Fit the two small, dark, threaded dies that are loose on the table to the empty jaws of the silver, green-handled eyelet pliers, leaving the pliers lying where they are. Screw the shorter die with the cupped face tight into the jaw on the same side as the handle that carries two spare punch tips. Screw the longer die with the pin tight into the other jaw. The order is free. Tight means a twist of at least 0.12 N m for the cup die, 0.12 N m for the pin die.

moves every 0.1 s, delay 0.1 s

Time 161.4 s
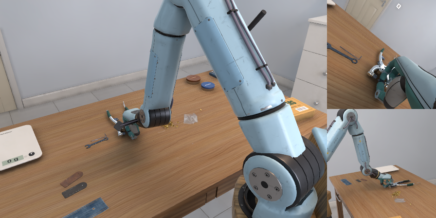C531 R468647453485596526451470582000t518535606i519556607m506544565r490543557l478542552e515515402

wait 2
Rt500502499i500498499
Rt500499500i500499500
Ri500501500
Rt500499500
Rt500499500i500502500
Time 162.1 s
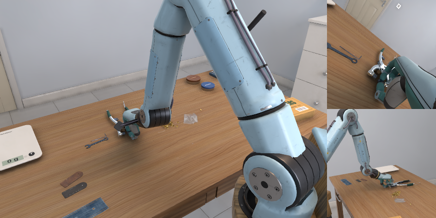C531 R468647453485596526451471582002t518534606i519557608m506544565r490543557l478542552e515515402

Rt500498500i500502500
Rt500496502i499503500
Rt500496501
Rt500496500
Ri500501500
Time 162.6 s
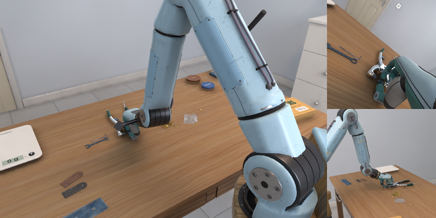C531 R468647453485596525451471582006t518531607i518560608m506544565r490543557l478542552e515515402

R501498499
R501495499
R501491499t500494500i499505500m500500503r500499502l500499502
R500487499m500500506r500498504l500498503
R500488499t500499500m500500506r500500504l500499502
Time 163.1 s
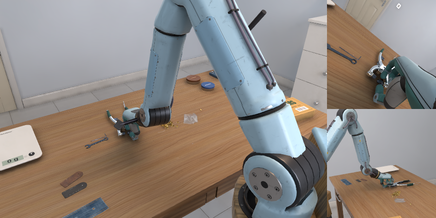C531 R468646453485596525451471582010t518528606i518562608m506544565r490542558l478541553e516514401

R500491499t500502500m500500505r500500504l501498503
Rm500500504r500501503l501499503
Rt499501500m500500502r500500502l501499503
Rm500500501r500500502
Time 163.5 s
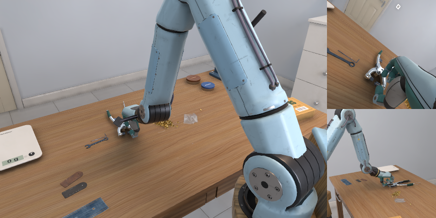C531 R468643453485596526451471582012t518527606i517566608m506544573r490542563l478539557e517512399

Rm500500501l500500502
R501498500499500500500t500498500i500502500r500499501
R501496504495500497500t499495500i499505500r500499501
R502493508489499494500t499494501i499506500
R502491511485499491500t499496500
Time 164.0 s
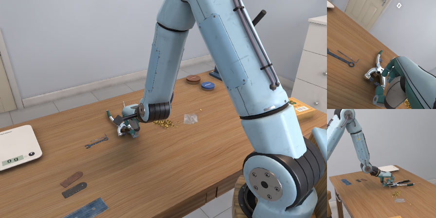C531 R468643454487596523451473583017t517524606i517569608m506544574r490541565l478539560e518512399

R502490510484499491500t500498500
R502492507488499493500
R501494503
hold
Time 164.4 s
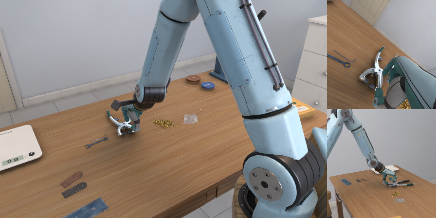C531 R469640456495600507448491585022t516521606i517572608m506544574r490541566l478539560e521509396

hold
hold
hold
R494500504504500503500
R487501509509500505500
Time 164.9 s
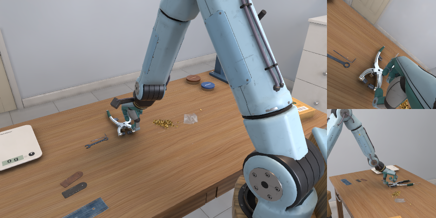C531 R469640457496600506448493585022t517521606i517573608m506544574r490541566l478539560e521509396

R481502514513500508500
R480501514513500508500
R486502510510500507500e493512516
R492504505
